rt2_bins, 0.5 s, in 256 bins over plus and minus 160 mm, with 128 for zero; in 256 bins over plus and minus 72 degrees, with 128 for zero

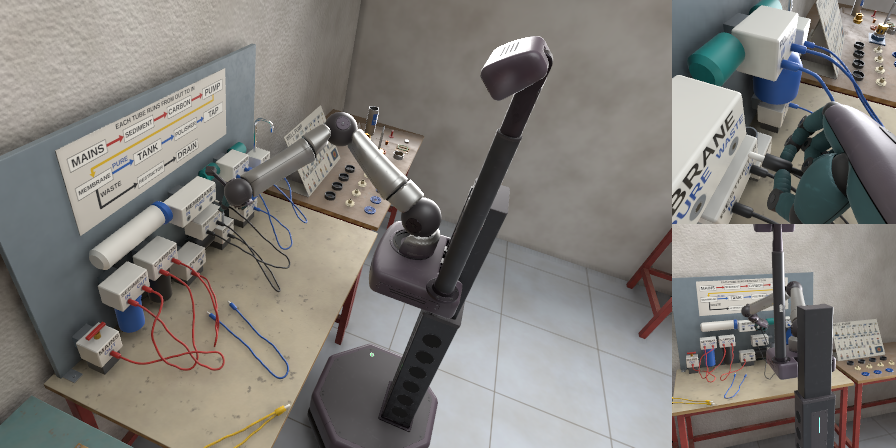R 672 74 278, 50 0 -86, 0 -100 0, 1, tips 17 34 106, 19 56 109, 7 45 62, -10 44 55, -22 42 50. Base. Camera 44 1063 1161, 19 -76 -62, -93 -35 14

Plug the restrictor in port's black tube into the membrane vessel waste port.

0 140 127 129 128 128 127 255 128 128 128 128 128 128 128 128 128 128 128 128 128 128 128 128 128 128
